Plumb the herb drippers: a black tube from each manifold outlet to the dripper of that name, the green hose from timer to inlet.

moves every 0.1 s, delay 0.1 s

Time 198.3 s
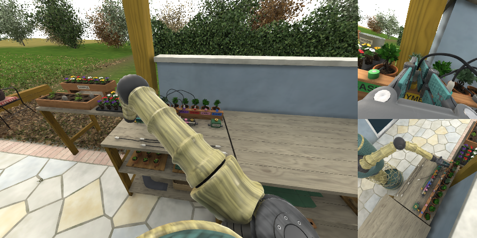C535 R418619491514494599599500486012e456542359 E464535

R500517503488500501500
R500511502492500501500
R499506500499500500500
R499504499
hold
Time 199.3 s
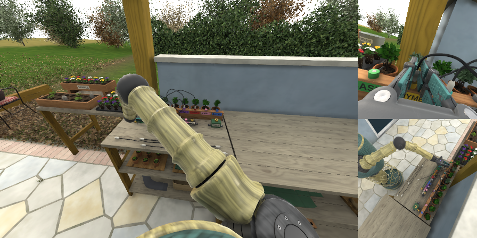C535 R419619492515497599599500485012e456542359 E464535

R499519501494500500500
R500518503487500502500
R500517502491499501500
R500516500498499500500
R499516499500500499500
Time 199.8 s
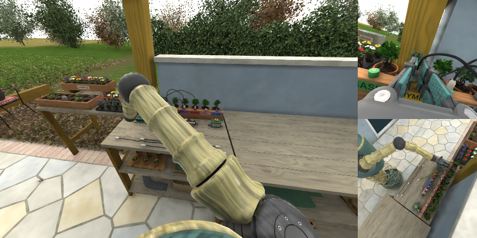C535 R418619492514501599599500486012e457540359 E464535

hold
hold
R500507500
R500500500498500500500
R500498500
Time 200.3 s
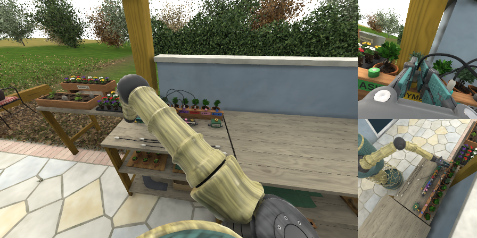C535 R419619491515499599599500485012e458540359 E464535

hold
hold
R499498499500500500513
hold
hold
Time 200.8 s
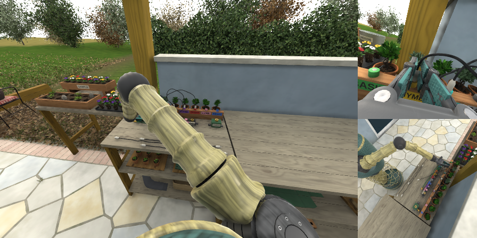C535 R419619490515500599599500485020e458538358 E464535

hold
R499500489
R496498467e489482481
R493495451e493474480
R491494446e501472485
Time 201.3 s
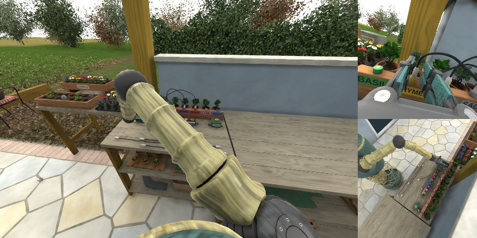C535 R417618481514500599599500486025e456531352 E464535

R493495451497501499531
R494496457490501497500
R497494459485502496500
R503493462483502496500
R513497469482502496500
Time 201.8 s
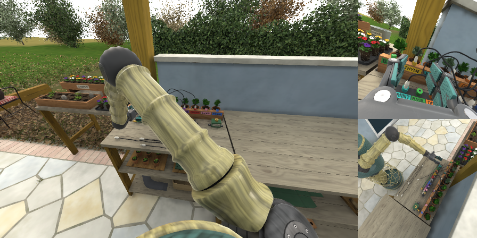C535 R415616458516512598599494485056e458517345 E464535

R524502477482501497500e528467498
R532505483482500497500e534469503
R535506486481499498500e540472509
R535506489481498498500
R536507490481497498500
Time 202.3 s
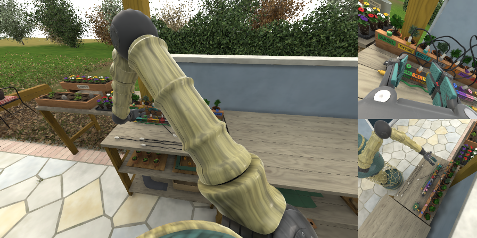C535 R428617445517543589598484489056e474499345 E464535

R536507490482496499500
R535506490482495500500
R533506490482494500500
R532506490483493499500
R531506490484491499500
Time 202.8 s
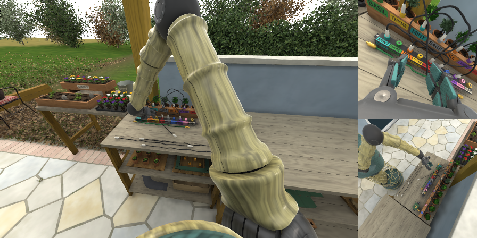C535 R449621439510572569598480506056e507488353 E464535

R530505491484491499500
R530505491484490499500
R529505491485489499500
R528505491485489499500
R527504491486489498500
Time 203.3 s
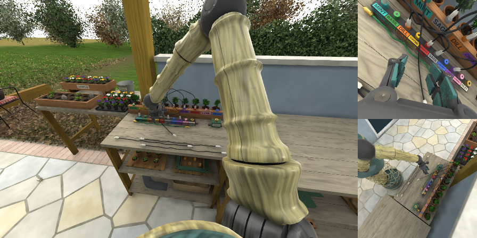C535 R463624434502587549595483528056e532488359 E464535

R526505492486489498500
R525505493486489498500
R524506493487488498500
R521507493487487497500
R519507493487487497500
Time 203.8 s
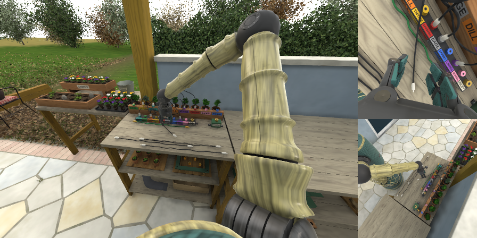C535 R478627429496597524585490551056e563499367 E464535

R517507494488487497500
R518509494489488496500
R519511494491491496500
R516509495494494498500
hold
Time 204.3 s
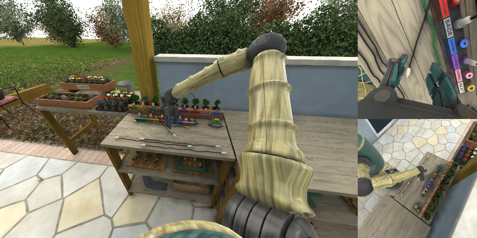C535 R489633425500600501570499571056e578513372 E464535

hold
hold
hold
hold
R497507485
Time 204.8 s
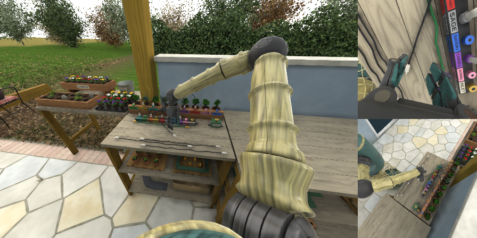C535 R490633425500600500569500572056e578513372 E464535

R494514473500499499500
R495510479
hold
hold
hold
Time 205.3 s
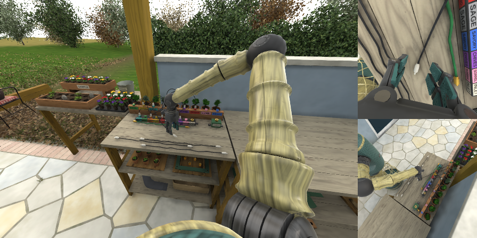C535 R488637418501600500569499573056e576512372 E464535

R500515499500499501467
R500529498
R500527499
R500516500
R500506499500500500500
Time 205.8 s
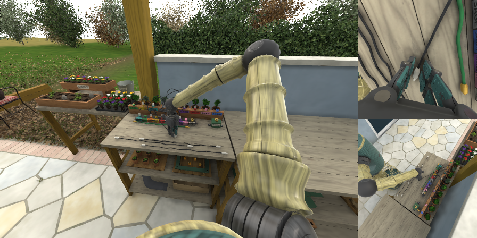C535 R489646417500600500568500573023e574516374 E464535

hold
hold
R500502499500500500490
R500502499500500500477
hold
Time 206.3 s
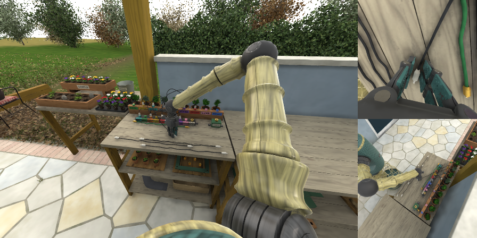C535 R488648417500600500568500573019e574516375 E464535

hold
hold
hold
R499488500503501501500e501488493
R498475501507503502500e504479486
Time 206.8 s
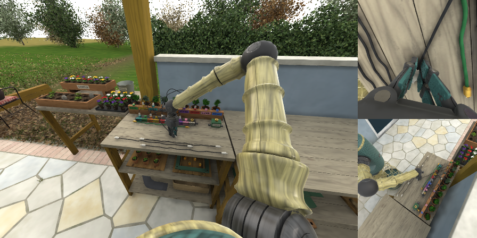C535 R489647417500600500568500573012e574516375 E464535

R495472503511506503500e502474483
R493478504514507505500e494472483
R489484507515507505500
R486486509515507505500
R484489510515508505500
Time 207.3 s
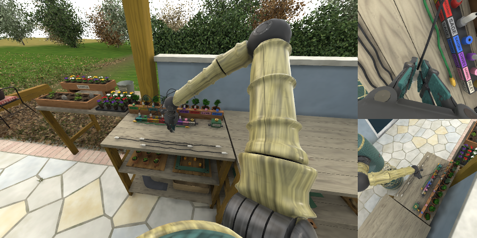C535 R485636420493597524577489563012e571502367 E464535

R483491511516508506500
R482493512516507506500
R481494512515507505500
R482494512515507505500
R481493513516507506500
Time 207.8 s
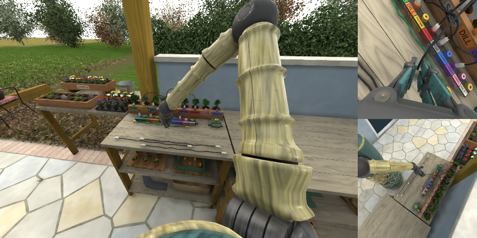C535 R475631427490585552586481547012e554492363 E464535

R482493512516508506500
R482494512516508506500
R481494512516507506500
R481493512515507506500
R482493512515508506500e475513511
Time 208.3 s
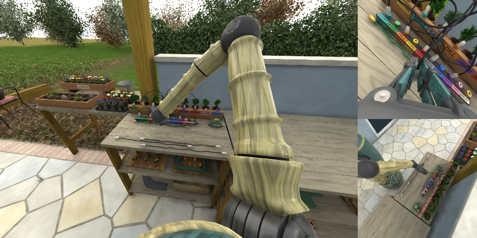C535 R464627435491563578594480527012e547502371 E464535

R482493512516508505500
R481493512516507505500
R482494512516507505500
R484494513516508506500
R484495513515508506500
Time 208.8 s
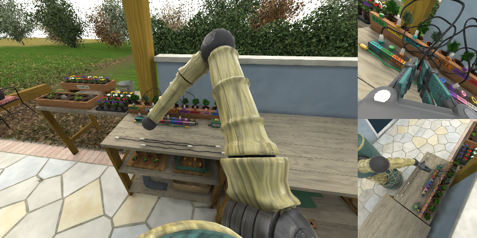C535 R454624442499536593599486507012e530510376 E464535

R486495515515507505500
R489496516516507505500
R491497518516507505500
R494498520515507505500
R498500525513506504500e478521505
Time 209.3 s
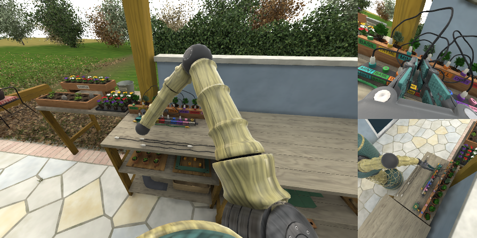C535 R449622450509511599600495492012e517519379 E464535

R501501528509505503500e485519505
R501501521505502502500e493512504
R502500511
R502499504500500500500
hold
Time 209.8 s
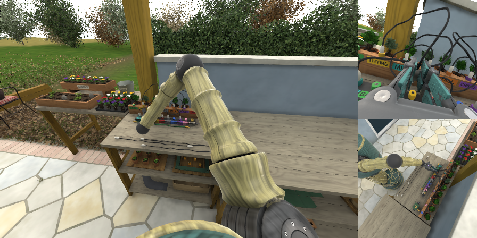C535 R449622461514500599599500486012e511527382 E464535

hold
hold
R500500499
R502509498
R506525497
R507529500
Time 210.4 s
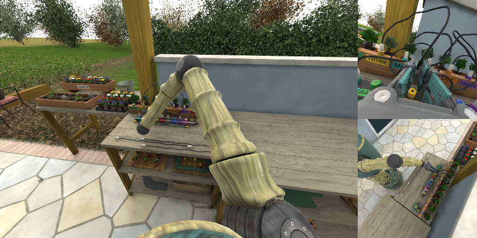C535 R450627461514500599599500486012e510530383 E464535

R504519504
R502508505
R502503504
R501503503
R499503503
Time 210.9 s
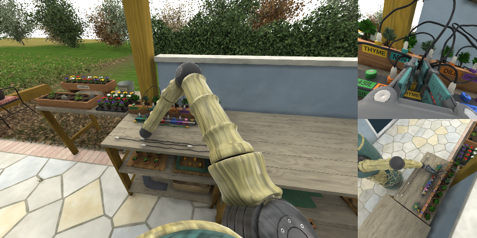C535 R452632463514500599599500486012e510535385 E464535

R498506502
R499508500
R500513500
R500518500498500500500
R500519500498500500500e494509501
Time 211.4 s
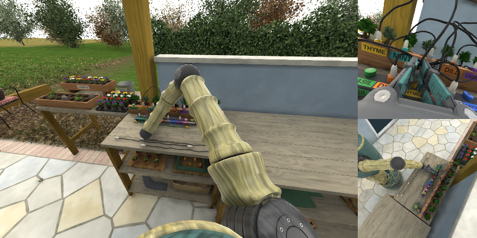C535 R452634464515498599599500485012e509537386 E464535

R500517499501500499500
R500515499498499500500
R500514501491499501500
R500509501490499501500
R499502500496500500500
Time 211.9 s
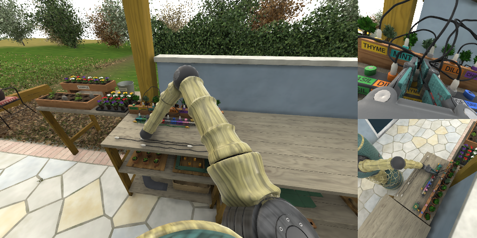C535 R451636464514499599599500486012e507538386 E464535

R500499499500500500500
R500498499
R500498499500500500500
hold
hold
R499498499500500500513
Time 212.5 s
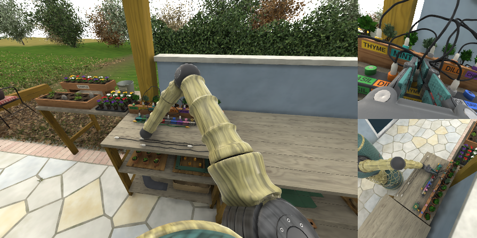C535 R452635463514500599599500486012e509536385 E464535

hold
hold
hold
R499498490500500499531
R497494472499499499500
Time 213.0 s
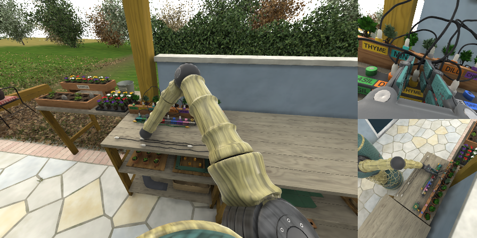C535 R452635462514500599599500486029e509536385 E464535

R495486462496496497500
R495476464492493494500e511460486
R501474469489491492500
R511477470488490491500
R523485472487489491500
